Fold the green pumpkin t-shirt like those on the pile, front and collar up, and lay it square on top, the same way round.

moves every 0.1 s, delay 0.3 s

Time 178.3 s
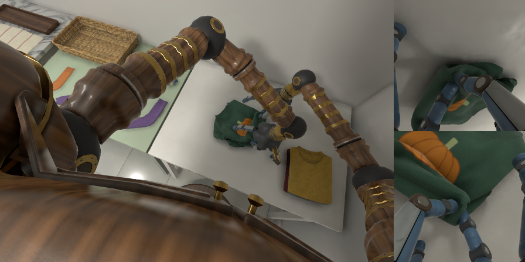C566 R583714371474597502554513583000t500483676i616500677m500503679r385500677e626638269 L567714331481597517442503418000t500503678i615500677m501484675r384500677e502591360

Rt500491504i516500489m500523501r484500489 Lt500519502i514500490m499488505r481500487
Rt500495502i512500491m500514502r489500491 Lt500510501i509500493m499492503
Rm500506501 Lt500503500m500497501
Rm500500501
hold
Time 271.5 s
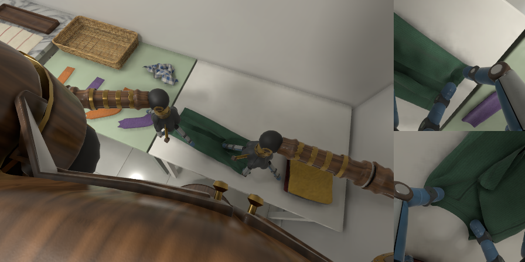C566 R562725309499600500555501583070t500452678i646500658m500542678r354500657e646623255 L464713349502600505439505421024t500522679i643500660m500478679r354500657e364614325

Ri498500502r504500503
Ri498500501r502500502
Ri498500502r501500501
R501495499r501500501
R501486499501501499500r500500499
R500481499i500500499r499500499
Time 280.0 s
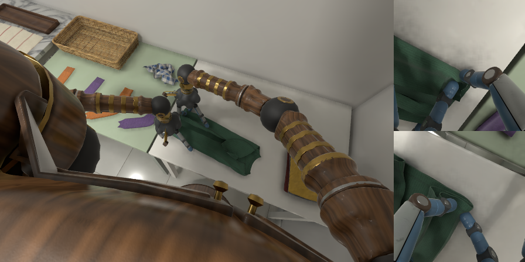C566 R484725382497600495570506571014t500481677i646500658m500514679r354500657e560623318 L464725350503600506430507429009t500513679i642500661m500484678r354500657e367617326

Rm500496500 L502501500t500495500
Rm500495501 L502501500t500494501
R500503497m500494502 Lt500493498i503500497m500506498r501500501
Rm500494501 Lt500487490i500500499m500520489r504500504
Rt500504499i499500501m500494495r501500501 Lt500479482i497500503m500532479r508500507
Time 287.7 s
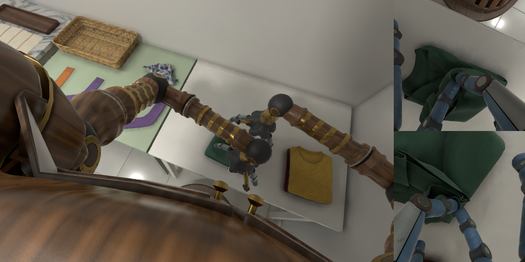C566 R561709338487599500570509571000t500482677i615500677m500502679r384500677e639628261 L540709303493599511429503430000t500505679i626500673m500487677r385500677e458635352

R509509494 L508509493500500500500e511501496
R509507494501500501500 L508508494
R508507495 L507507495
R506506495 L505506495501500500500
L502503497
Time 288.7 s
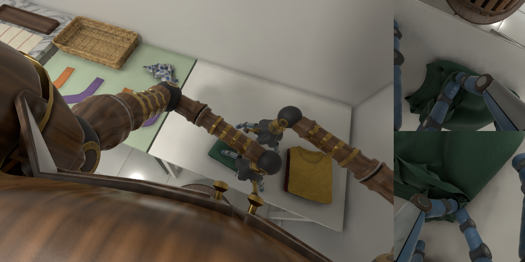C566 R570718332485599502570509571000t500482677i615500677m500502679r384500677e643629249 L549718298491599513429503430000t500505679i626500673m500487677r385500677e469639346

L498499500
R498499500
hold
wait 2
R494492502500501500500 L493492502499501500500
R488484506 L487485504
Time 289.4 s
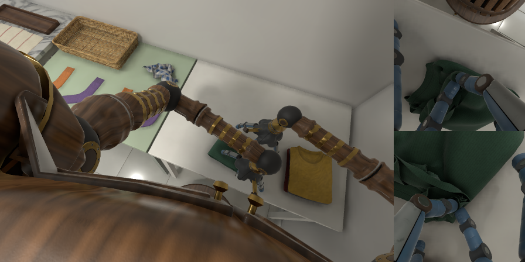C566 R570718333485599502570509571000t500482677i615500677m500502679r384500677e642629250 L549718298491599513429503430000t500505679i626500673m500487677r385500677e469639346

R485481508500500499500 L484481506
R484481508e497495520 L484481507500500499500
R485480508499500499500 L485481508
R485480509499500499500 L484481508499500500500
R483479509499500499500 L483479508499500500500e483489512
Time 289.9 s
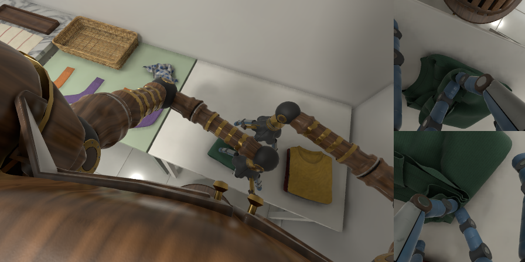C566 R566713335485599502570509571000t500482677i615500677m500502679r384500677e641629253 L545713300492599512428502430000t500505679i626500673m500487677r385500677e464638349

R482478510 L482478509499500499500e482487513
R480477511500500498500 L481477510
R480476511499500498500 L480476510499499499500e482480517
R480476511499500498500 L479476511499499499500e484470523
R480477511 L480478511499500499500e481474518
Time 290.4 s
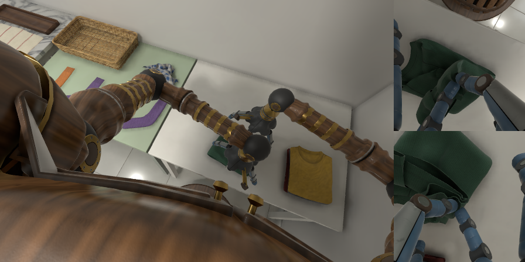C566 R558702340487599501571509570000t500482677i615500677m500502679r384500677e639626264 L537702304494599511428503431000t500505679i626500673m500487677r385500677e455633355

R480479511499499499500 L480480510499500499500e476484511
R481482510499499498500 L480482509499500499500e474488507
R481484510499500498500 L481484510499500499500e474489505
R481485510 L482486510499500499500e474488505
R482487510499500499500 L482487509499500499500
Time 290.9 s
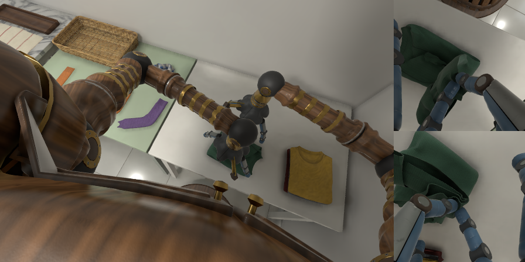C566 R548690346490599499570508570000t500482677i615500677m500502679r384500677e633623278 L526690310497600509429504430000t500505679i626500673m500487677r385500677e444621363

R483488510499500498500 L483488508
R484491509 L484491508499499499500
R485495508e488494516 L485495508
R486498507 L486499507
R488501506 L487502506
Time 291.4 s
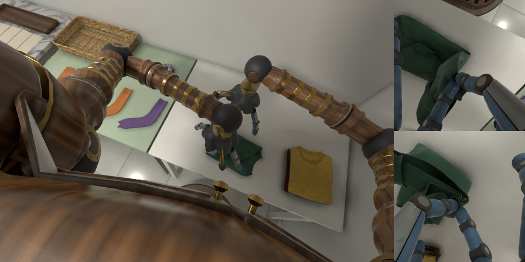C566 R538682352493600497571507570000t500482677i615500677m500502679r384500677e626619291 L517682316500600507429505430000t500505679i626500673m500486677r385500677e430615366

R490505506 L488505505
R491508505 L490507504
R495506502 L495505502
L499502500
R500499499
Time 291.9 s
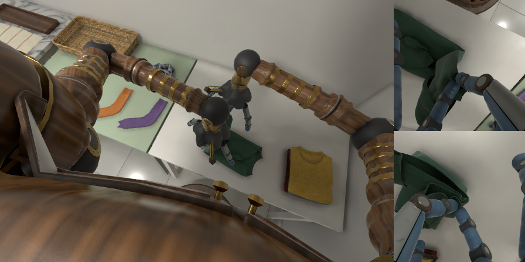C566 R531682356494600496571507570000t500482677i615500677m500502679r384500677e620618298 L509682320500600506429505429000t500505679i626500673m500486677r385500677e418612365

hold
hold
hold
R501499498
L501499498
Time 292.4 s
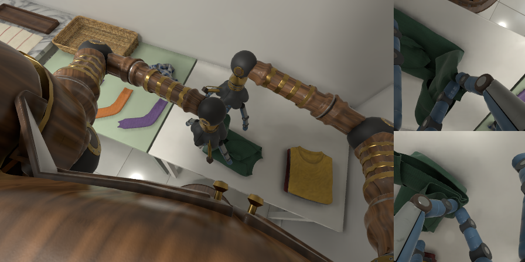C566 R530684357493600497571507570000t500482677i615500677m500502679r384500677e618619298 L508684321500600506429505429000t500505679i626500673m500486677r385500677e416612364

hold
hold
hold
R506501495500499500500 L505501495501500501500
R511503492 L511503491
R514504491 L514505490501501501500
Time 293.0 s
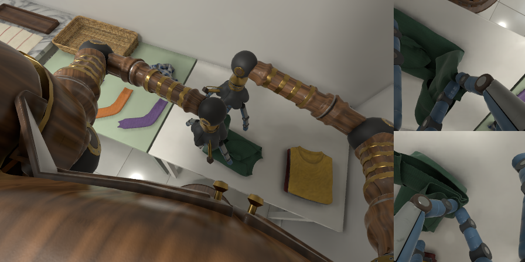C566 R530684357493600497571507570000t500482677i615500677m500502679r384500677e619619298 L508684321500600506429505429000t500505679i626500673m500486677r385500677e416612364

R515505491501500501500e512502487 L514506490501501501500e522505502
R515507490501501501500e514502485 L514507490
R516509489 L515510490501500501500
R517512490501500501500 L516512489
R517514489 L517514489501501501500
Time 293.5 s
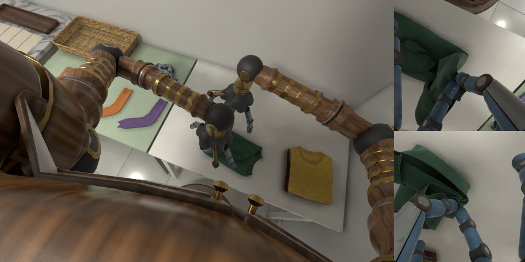C566 R534685354493600497570507571000t500482677i615500677m500502679r384500677e623620293 L512686318499600508429504430000t500505679i626500673m500486677r385500677e425615365

R517515488500501501500 L517515489
R518517489500501501500 L516516489
R517517490e511504481 L516517490501500500500
R516516489501500500500e511503482 L515516489501501501500
R516515490501500501500e510504481 L514515490
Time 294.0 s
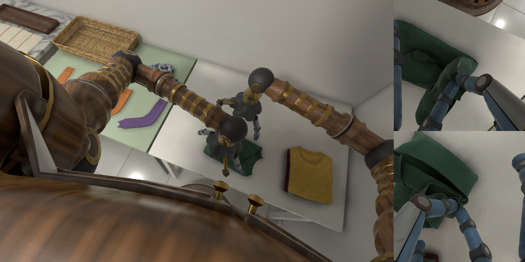C566 R544693349491600498571508570000t500482677i615500677m500502679r384500677e630624282 L522693312496600509428504431000t500505679i626500673m500486677r385500677e438622363

R515515490e508505481 L514515490501500501500
R514515490501501501500e507504481 L514516491
R514516491501501501500 L514516490501501500500
R514515491 L513515491501501500500
R513514491500500501500 L512514492
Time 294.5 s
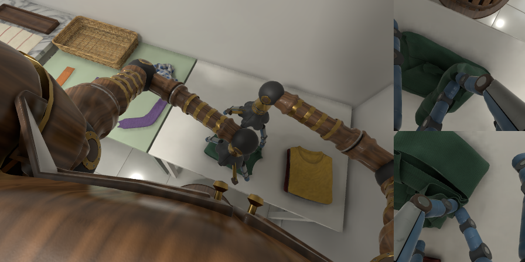C566 R553701344489599499571508570000t500482677i615500677m500502679r384500677e635626271 L529701308495599510428503431000t500505679i626500673m500486677r385500677e449628359

R512513492 L511514492500500500500e515505494
R511513493501501500500 L510513493
R510512494 L509512493500501500500
R509511494 L508511494
R508510494 L507510494
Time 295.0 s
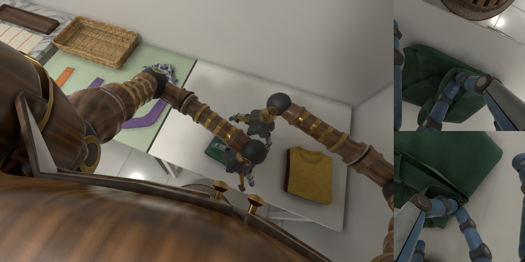C566 R561711339487599500571509570000t500482677i615500677m500502679r384500677e638629261 L538711303493599512427503431000t500505679i626500673m500486677r385500677e459632355

R507509494 L507509494
R506508495 L506508496
R505507496e502499497 L505507496
R502504497e502498500 L502504497
hold
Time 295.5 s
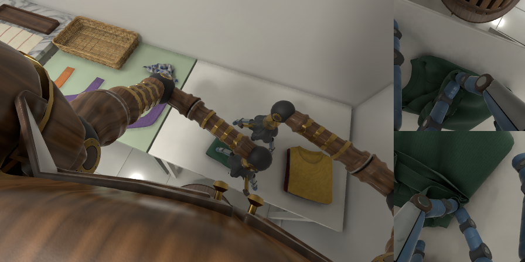C566 R566717336487599502572509569000t500482677i615500677m500502679r384500677e640630255 L543717300492599512427502432000t500505679i626500673m500487677r385500677e464635351

hold
R499499500
hold
hold
L499500500
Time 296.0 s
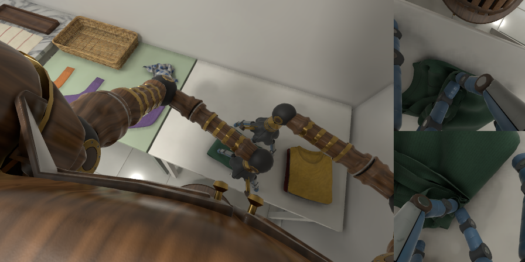C566 R568719335487599502572508569000t500482677i615500677m500502679r384500677e640630254 L544719299493599512427503432000t500505679i626500673m500487677r385500677e465636350

R499500500 L498500500
hold
R498499500
hold
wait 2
Rt500518489i503500499m500472478r497500499 Lt500479485i505500497m500528481r497500498
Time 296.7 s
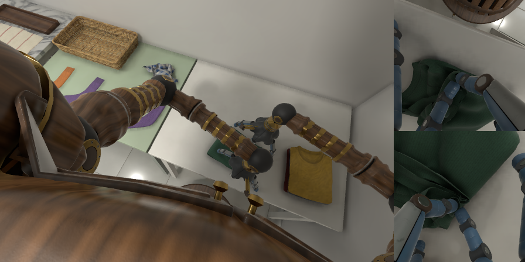C566 R568719335487599501572508569000t500482677i615500677m500502679r384500677e640630254 L544719299493599512427503432000t500505679i626500673m500486677r385500677e465636350

Rt500509495i514500493m500490490r486500493 Lt500493493i510500493m500515491r485500492
Rt500499500i519500489m500512498r483500491 Lt500513501i515500488m500499499r476500485
Rt500495502i521500487m500523503r484500490 Lt500514500i511500491m500492502r479500486
Rt500493503i518500487m500521502r485500489 Lt500515501i509500492m501489504r485500489
Rt500494503i512500490m500513502r487500490 Lt500507500i507500494m501492503r492500494
Rt500498501m500503500r490500492 Lt500502500m500497501r495500496
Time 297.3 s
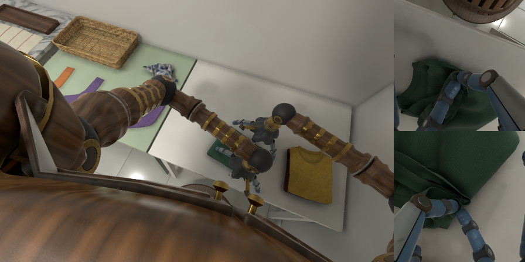C566 R567719335487599501572508569005t500483676i630500669m500507676r370500670e640630254 L544719299493599512427503432004t500512678i637500665m499488675r367500667e465636350

Lt500499500r497500497
Rr499500499 Lr498500498
hold
hold
R501499501 L498499498
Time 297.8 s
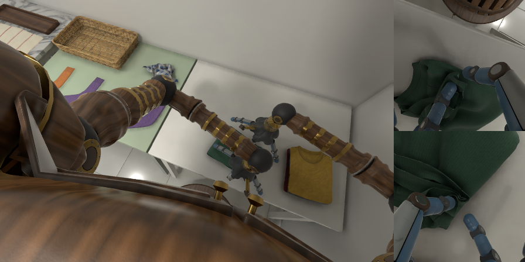C566 R567719335487599502572508569027t500477679i646500657m500523679r354500658e640630254 L544719299493599512427503432022t500521679i646500658m500479679r355500658e465636350

R502499503499501499500 L498499495500500499500
R503498504 L497498493499500498500
R504497505499500499500 L496497493499500498500
R506496505499500498500t500501500 L496497492499500498500
R506496505499500498500t500501499 L497496491499500498500
R506496505499500498500 L497495491499500498500
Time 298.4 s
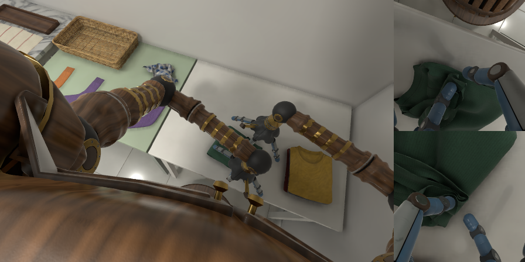C566 R569719337488599500572509569027t500477679i646500657m500523679r354500658e640630256 L543719297495599511427503432022t500521679i646500658m500479679r355500657e464637350

R505495505499500498500 L497494492498500498500e497498502
R504494504499501498500 L497494492498500498500
R504493503499501498500 L498495494499500498500
R503494502499500498500 L498495494499500498500
R501495502499499498500 L498495495
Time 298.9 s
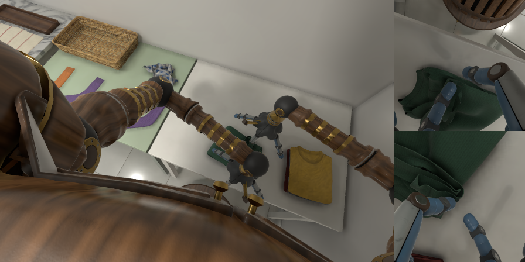C566 R573717340491600498573508568026t500478678i646500657m500523679r354500658e640628259 L542716293498600508427504432022t500521679i646500658m500479679r355500657e462637350

R500497501
hold
hold
hold
R494498501500501499500t500504501m500494500 L493498504499501498500t500496500m500505500
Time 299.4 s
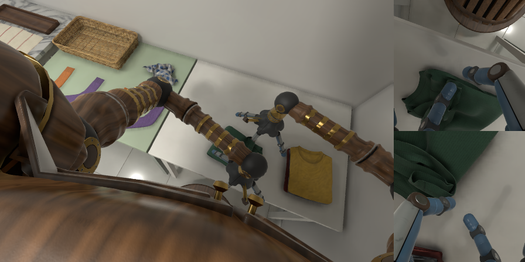C566 R574715341494600497573507568026t500478678i646500657m500523679r354500658e641626262 L542715291500600507427505432022t500521679i646500658m500479679r355500657e461637350

R489496502499502499500 L488496509498502496500t500499499i499500501m500501499r501500501
R485495503499502499500t500505500m500494499 L487495512t500498500i501500500m500502500r499500500
R484496503499501499500t500502499i499500501r501500501 L489496512t500499500i500500501m500501500r500500501
R485497502499500499500t500502499i499500502m500498499r502500502e493499516 L491497511i498500502r502500502
R485498501499500499500t500501500i501500500m500499500r500500499 L493498512i499500500r501500501
R485498501499500499500r499500499 L493499513501500499500t500499500i499500501r501500500
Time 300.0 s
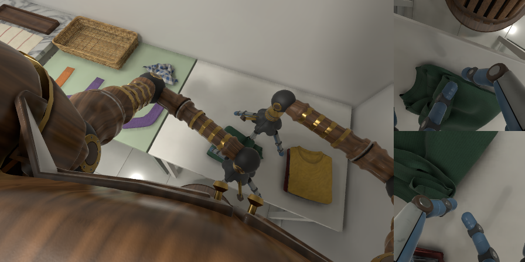C566 R571714342494600496574507567016t500482679i646500657m500518679r354500658e639626264 L539714294504600505426507433018t500519678i646500657m500481678r354500657e454635353

R483499501498500499500r498500498 L492500514i501500499m500502500r497500497e488490508
R481499500498500499500r496500496 L492500515i502500498r498500498
R481499498499500499500 L493500516r497500498
R484499497499500499500 L495500514501500500500i503500497r495500496
R487500497499500499500r496500496 L497501511i505500496r497500497
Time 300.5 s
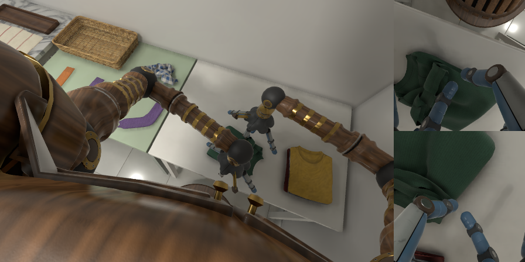C566 R564713343496600494574507566013t500484679i647500657m500516679r357500660e635627272 L535713300505600506426508433015t500517679i643500661m500482679r358500661e447631357

R491502496499499499500 L499503508r498500498
R494503496 L500504506i503500497r498500498
R495505496500500499500 L501506504
R495507496 L501508504
R496508497 L500509503
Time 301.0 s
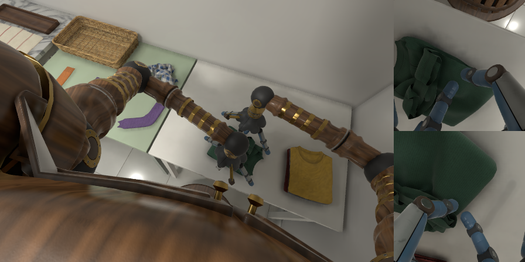C566 R556713342498600491574507566013t500484679i647500657m500516679r357500660e630629276 L533714308505600507426508433013t500517679i645500658m500484679r356500660e443628359

R498507498499500500500e497500503 L500508501
R501506497 L502506498
R504505496 L505505496
R506503494 L507504495
R508502493 L508503494
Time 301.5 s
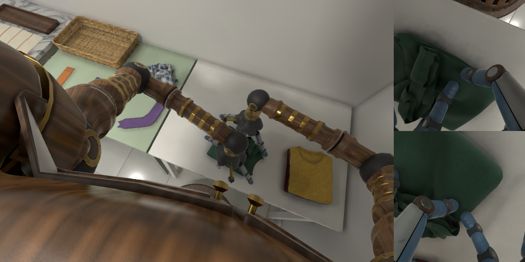C566 R554717340499599490574507566013t500484679i647500657m500516679r357500660e628630276 L534718310505600507426508433013t500517679i646500657m500484679r356500659e443629358

R509501492 L509501493e510502499
R509500493 L509500493e511502499
R509499494 L508499493e509502498
R508499493500500499500 L508499493e509503497
R508499493 L509499493e509503497
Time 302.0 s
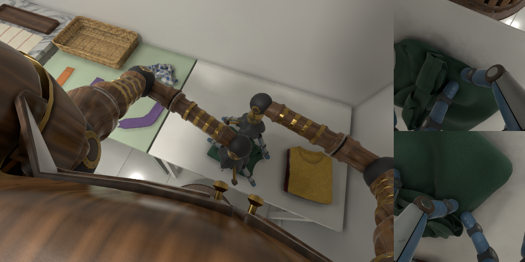C566 R557719338499599490574508566013t500484679i647500657m500516679r357500660e631631273 L537720308505600507426508433013t500517679i646500657m500484679r356500659e447631356

R509500493 L509500493e510503497
R510499493499500499500 L509500493
R509499493 L509499493
R505499495 L505499495
hold
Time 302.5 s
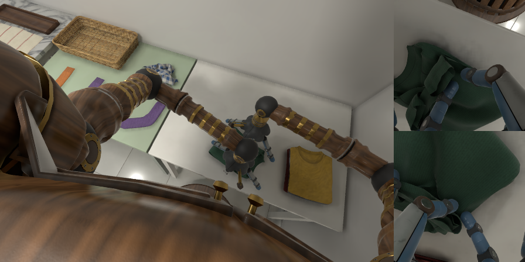C566 R562719334500599490575507566013t500484679i647500657m500516679r357500660e634630269 L543720305505600507426508433013t500517679i646500657m500484679r356500659e453633355

hold
hold
hold
hold
hold
